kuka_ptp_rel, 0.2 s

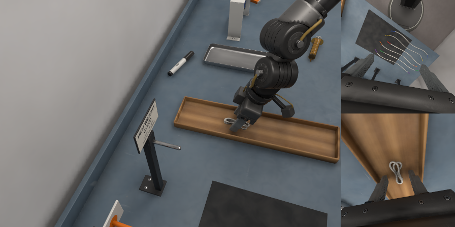R joints -12 86 -28 117 -36 -32 122, 340 -544 884, 33 -11 -94, 33 94 0, 50. L joints 130 -5 -87 115 -69 35 -142, 313 -48 1251, 0 0 -100, 0 100 0, 110. Torso joints 847. Camera 470 -19 1563, 6 -64 -77, -100 0 -9

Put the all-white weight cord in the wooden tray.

R: PTP_REL {A1 -0.03, A2 0.34, A3 0.02, A4 0.34, A5 -0.05, A6 0.00, A7 0.37}
L: PTP_REL {A1 -0.01, A2 0.03, A3 0.01, A4 0.05, A5 0.01, A6 -0.02, A7 0.02}
